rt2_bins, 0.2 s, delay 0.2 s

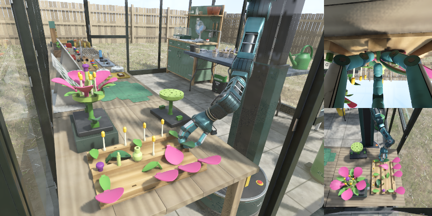R 635 138 46, 71 -15 -69, 52 78 36, 16, tips 0 -18 151, 14 8 150, -14 8 150. Base. Camera 1112 645 509, -53 -74 -41, -82 56 4

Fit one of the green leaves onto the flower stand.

0 128 128 128 128 128 128 217 128 118 132 140 135 134 117 134 134 128 128 128
